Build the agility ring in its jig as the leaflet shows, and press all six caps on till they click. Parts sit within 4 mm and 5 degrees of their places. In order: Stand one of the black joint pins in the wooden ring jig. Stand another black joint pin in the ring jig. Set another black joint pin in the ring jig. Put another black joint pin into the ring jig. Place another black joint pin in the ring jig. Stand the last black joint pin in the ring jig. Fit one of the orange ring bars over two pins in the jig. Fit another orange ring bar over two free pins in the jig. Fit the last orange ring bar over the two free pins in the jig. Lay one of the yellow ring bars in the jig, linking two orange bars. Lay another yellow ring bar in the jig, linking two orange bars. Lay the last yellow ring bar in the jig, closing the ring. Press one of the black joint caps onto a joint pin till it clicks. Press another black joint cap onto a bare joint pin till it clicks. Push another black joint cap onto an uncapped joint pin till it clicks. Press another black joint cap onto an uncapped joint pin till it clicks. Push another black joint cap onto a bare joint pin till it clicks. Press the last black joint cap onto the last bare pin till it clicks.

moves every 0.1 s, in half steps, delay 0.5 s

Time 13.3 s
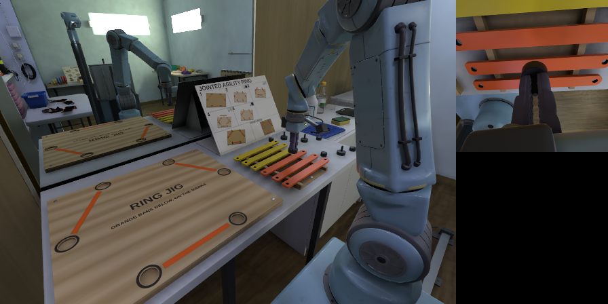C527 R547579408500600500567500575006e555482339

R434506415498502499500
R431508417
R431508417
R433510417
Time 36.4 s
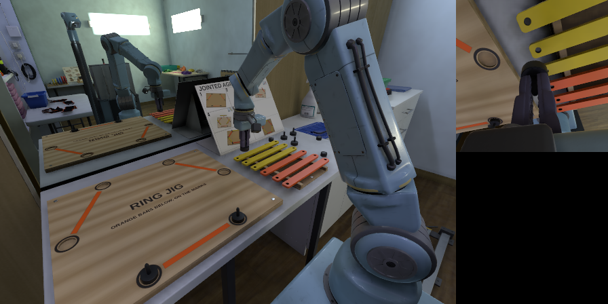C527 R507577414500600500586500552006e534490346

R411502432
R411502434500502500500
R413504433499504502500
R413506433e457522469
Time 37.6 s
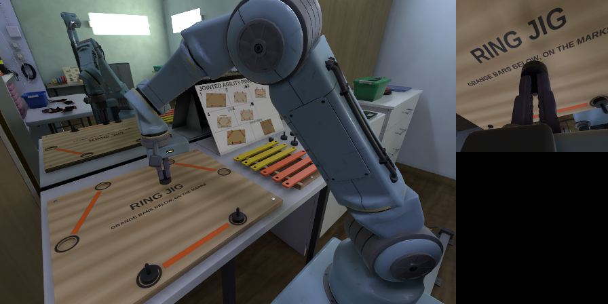C527 R446579368500600500589499546006e509500324

R413514433
R420516438500502500500
R430516449
R447514462
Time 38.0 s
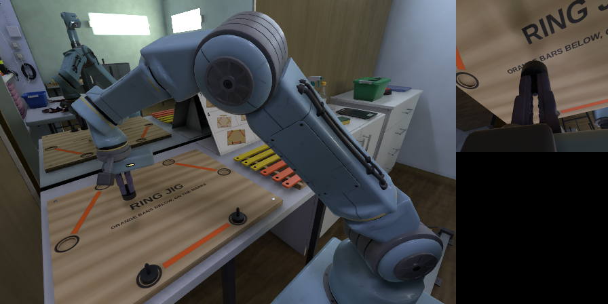C527 R429579355501600500589499545006e501506320

R465512474499500502500
R484504487
R495502496
hold
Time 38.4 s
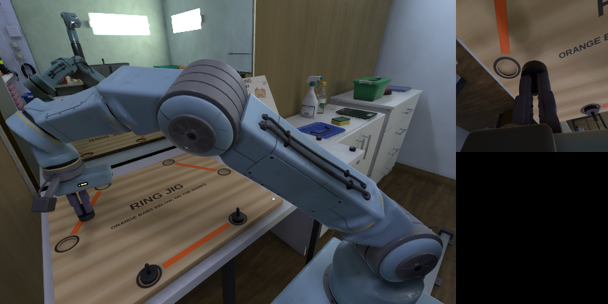C527 R409583339501600500590499543006e486523316

hold
R503512499
R504522495
R503524493e501500483
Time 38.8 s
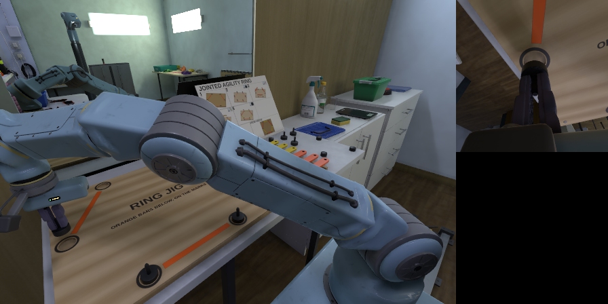C527 R403585334500600500590500543006e482528316

R505522493
R502522494
R500520500
R499518502
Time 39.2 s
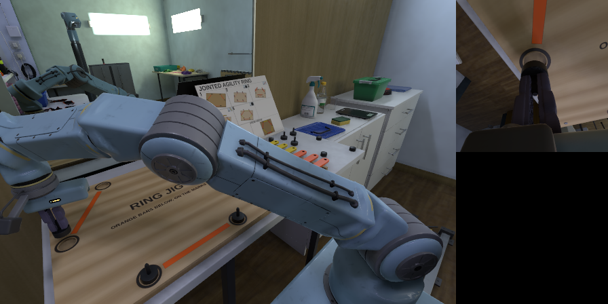C527 R403586334500600500590500543006e483528316

R500516500
hold
hold
R500502500
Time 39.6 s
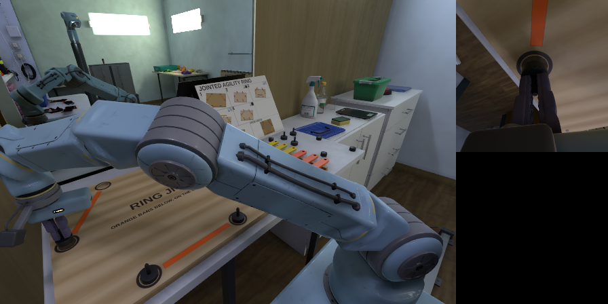C527 R403592333500600500590500543006e482529313

hold
R500502500500500500513
hold
hold
hold
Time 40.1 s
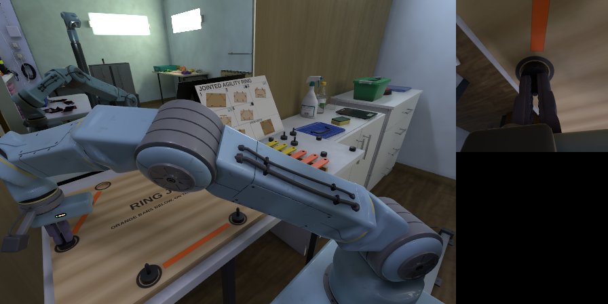C527 R403594333500600500590500543006e482529313

R500498500
R498492499
R494482498
R494464498
R503454503
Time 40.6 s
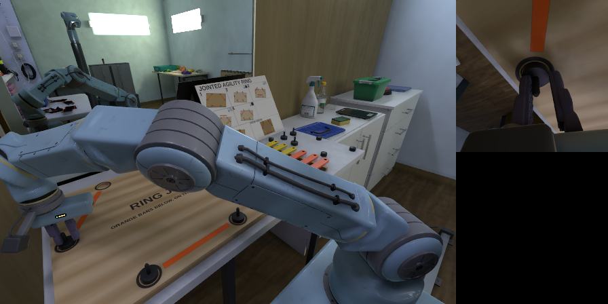C527 R403594333500600500590500543019e482529313

R527458522
R553470544
R571478558
R582482563500502500500
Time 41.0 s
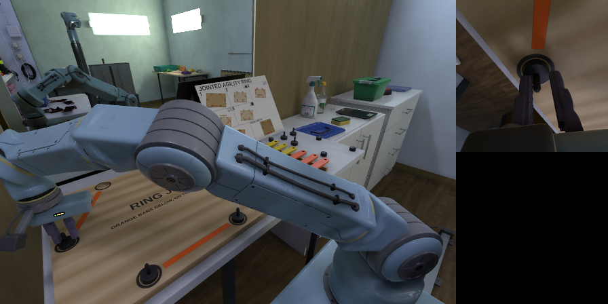C527 R403592332500600500590500543019e482529313

R586488564
R585492566
R584494568501502498500
R584494568e546460519
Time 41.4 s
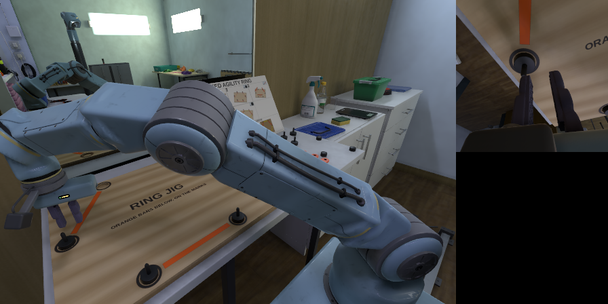C527 R410583339500600500590500543019e490518316

R586494569e544464519
R586496569
R585496566500502500500
R586496569
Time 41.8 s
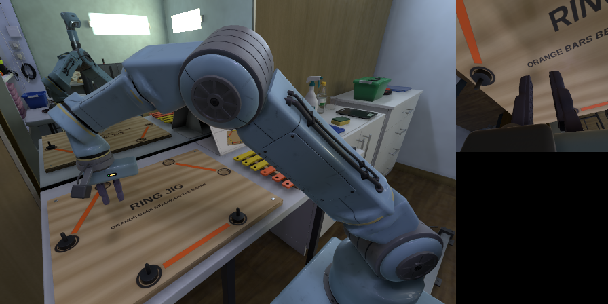C527 R426581352499600500591501542019e499508319

R582494567
R584496568501502498500
R585498566
R583498566500502500500
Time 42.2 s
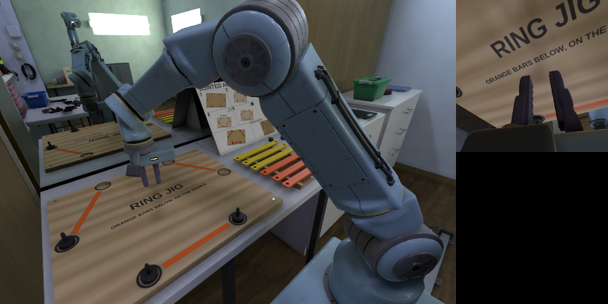C527 R445580367500600500591500541019e509499324

R586498569
R586498569500502500500
R582500567e521496526
R584500568
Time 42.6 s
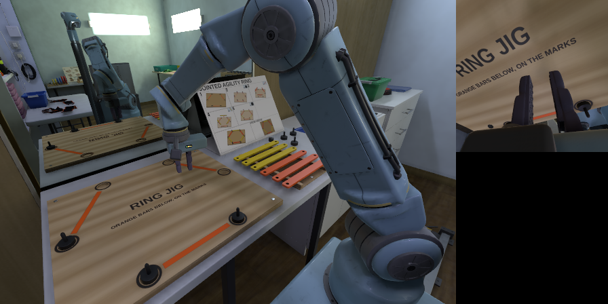C527 R464579382500600500592500540019e518494330

R584502568500502500500
R584502568
R584502568501502498500
R586502569501502498500
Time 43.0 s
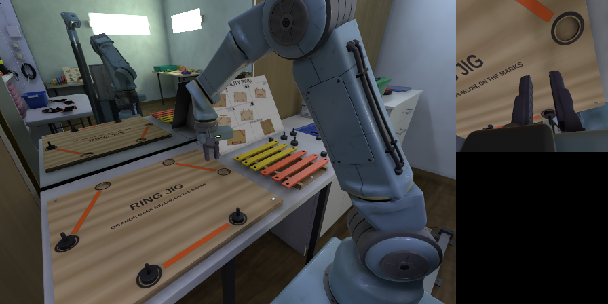C527 R482578397500600500592500539019e526491337

R584504568500502500500
R584504568
R584504568500502500500
R584504568
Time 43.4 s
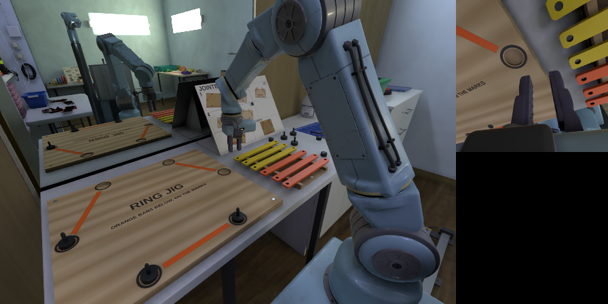C527 R503579413500600500593500538019e531491346

R584506568e512520555
R584504568502502501500e512524555
R583506570e519526558
R584506568501502498500
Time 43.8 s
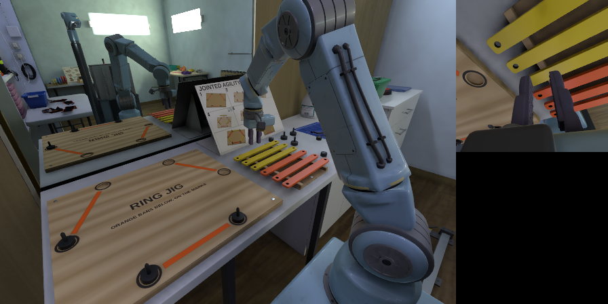C527 R519579426500600500593500537019e534492354

R584510568501502498500
R584514568
R576516561
R567516552500502500500
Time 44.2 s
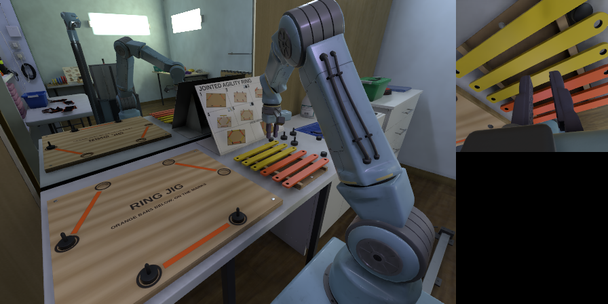C527 R540580443500600500593500536019e538498369

R548514540
R532512527
R516506513
hold
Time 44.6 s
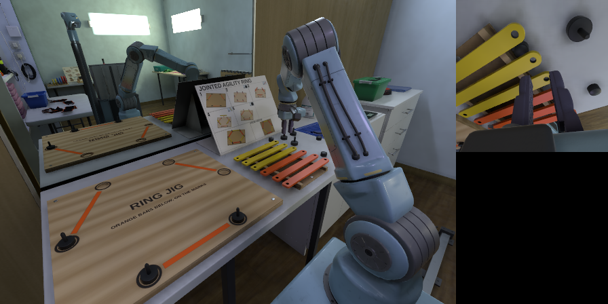C527 R559583458500600500594500535019e545505383

hold
hold
R497514497
R494530493
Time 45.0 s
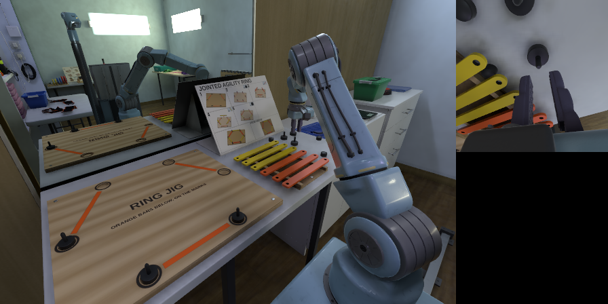C527 R568586466500600499594500534019e549510390

R495540496
R498538499502500501500
R502532501
R504522502
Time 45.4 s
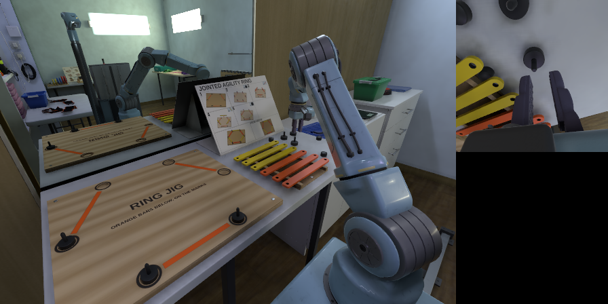C527 R568587465500600500594500534019e549510390

R504512502
hold
hold
R500498500500500500481
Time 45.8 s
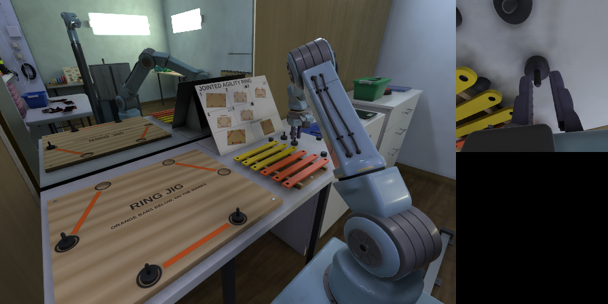C527 R568594465500600500594500534019e549512391

hold
R500500500
hold
hold
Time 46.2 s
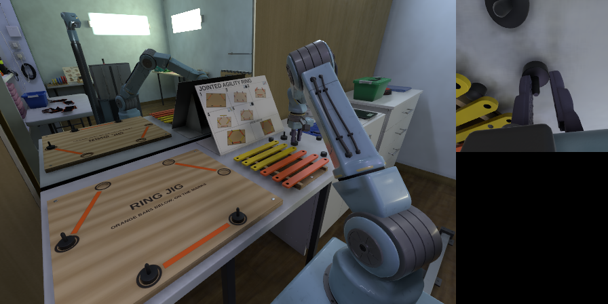C527 R568597465500600500594500534019e549513392

hold
hold
hold
R500492500
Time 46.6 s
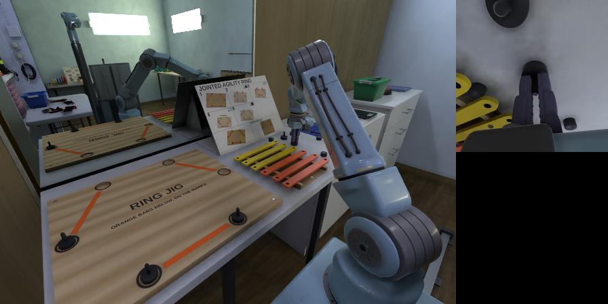C527 R568596465500600500594500534006e549513392

R500484500
R500470500
R496460498
R481458483e486480477
R459462468
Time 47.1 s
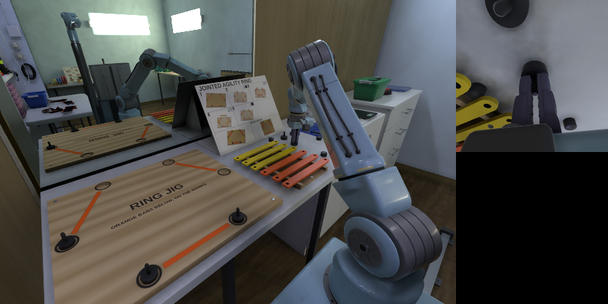C527 R568596465500600500594500534006e549512392

R437462454
R426462445
R419470440498498499500
R419480440
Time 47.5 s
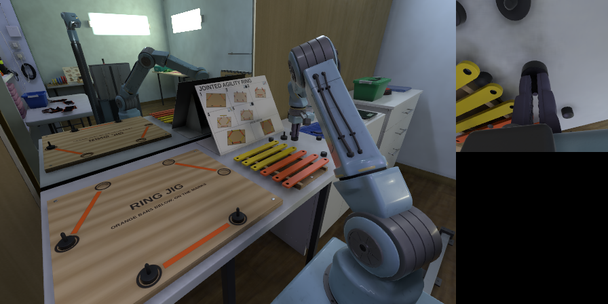C527 R567588464500600500594500534006e548509388

R418488437
R416494436500498500500
R415498438
R415500438497498501500e474484448
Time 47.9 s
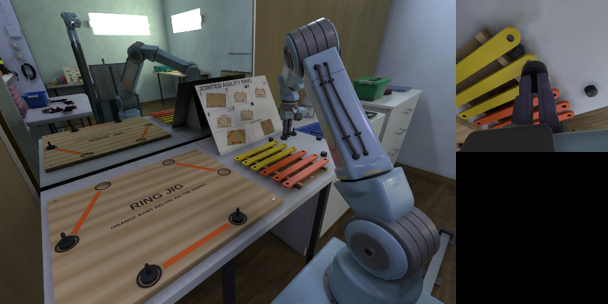C527 R551580452500600501594500534006e542501376

R416500436e473488450
R416502436500498500500
R416506436500496500500
R416510436
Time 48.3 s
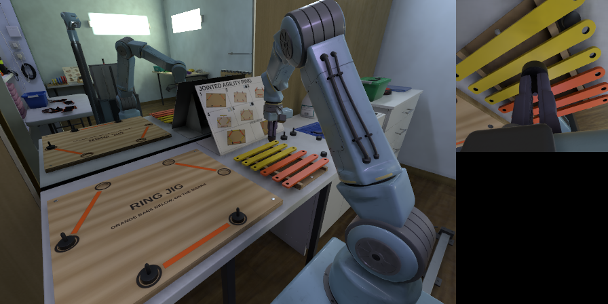C527 R533579439500600501594500535006e537495363

R418512437
R417514439
R426516445500498500500
R436518451
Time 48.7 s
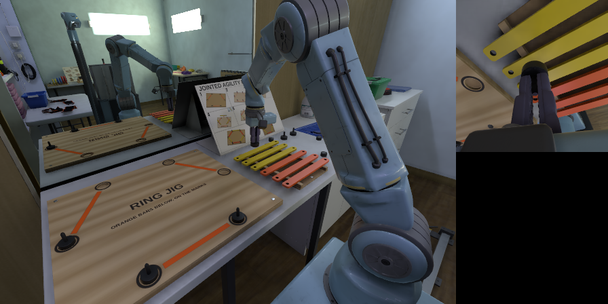C527 R514579425500600500593500537006e532493352

R454512465
R468510478
R483504489
hold
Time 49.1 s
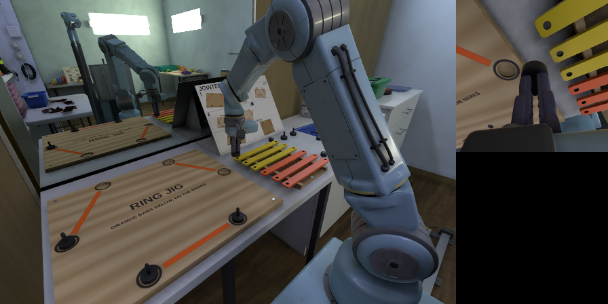C527 R497582412500600500592500538006e527492345

hold
hold
R503510499e490504498
R506520496
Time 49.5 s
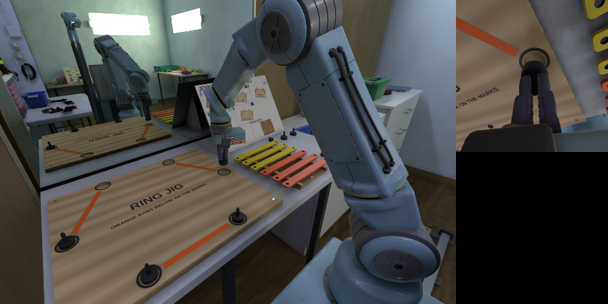C527 R489585406500600500592500538006e524493343

R505524493
R506520496
R503518499
R503520499
R500518500
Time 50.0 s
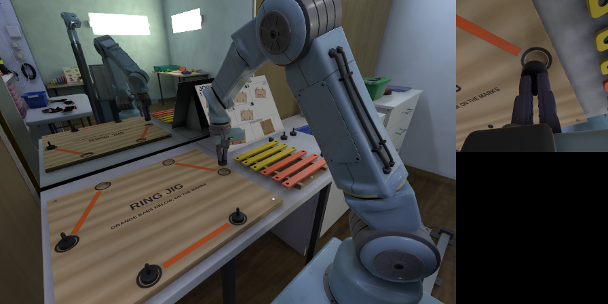C527 R490586406500600500592500538006e523494342

R500516500
hold
hold
hold
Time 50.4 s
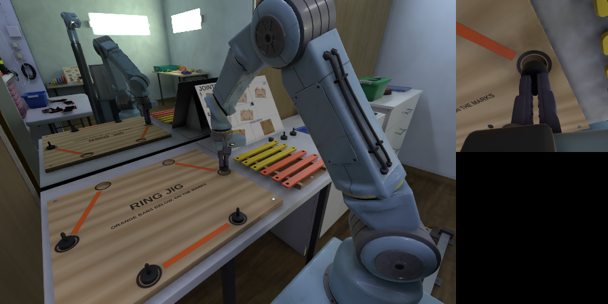C527 R491590405500600500592500538006e521495343

R498502499500500500513
hold
R500500500
hold
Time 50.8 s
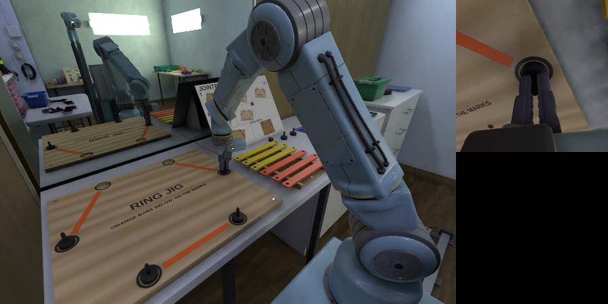C527 R491593405500600500592500538006e521495344

R500498500
R498492499
R494482498
R494466498
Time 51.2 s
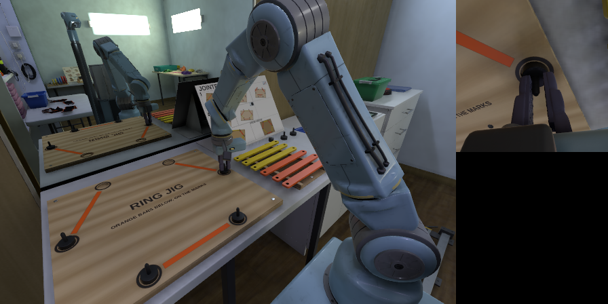C527 R490593405500600500592500538018e520495344

R500452504
R524458525
R545472547
R560480564
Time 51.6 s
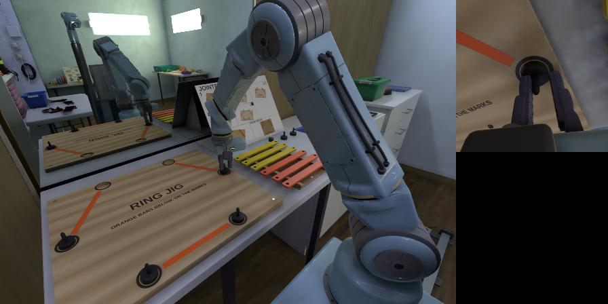C527 R490592405500600500592500538019e521495343

R567482572500502500500
R572486576
R570490575500502500500
R572494576
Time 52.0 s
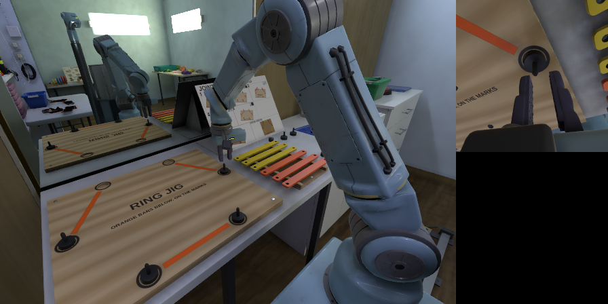C527 R493583408500600500592500538019e526493344

R574496577500502500500e508520553
R572494576500504500500
R570496575
R572498576500502500500
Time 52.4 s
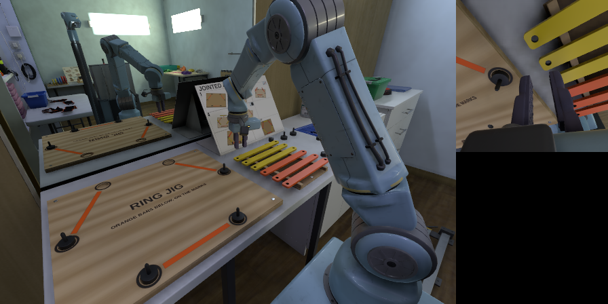C527 R508580424500600500593500537019e530494354

R572500576500502500500
R572502576
R574502577503504499500
R570504575
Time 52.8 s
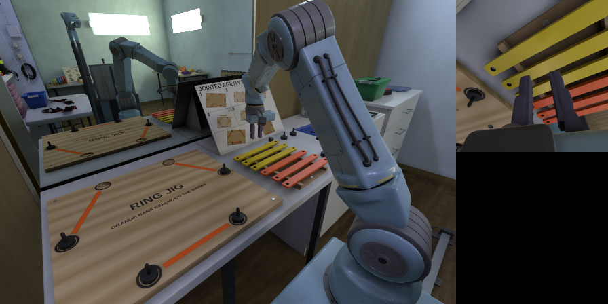C527 R524579441500600500593500536019e532499366

R572504576500502500500
R574508577500502500500
R573510579502504501500
R569514577
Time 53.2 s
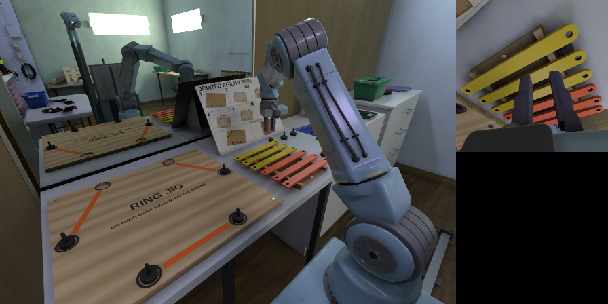C527 R538579455500600499594500535019e536504377

R570516575
R563518566500502500500
R556520558
R540516543
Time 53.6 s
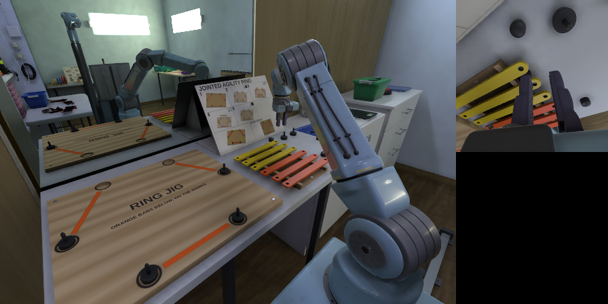C527 R554580472500600500594500533019e545514392

R527512529
R512504514
hold
R500500500
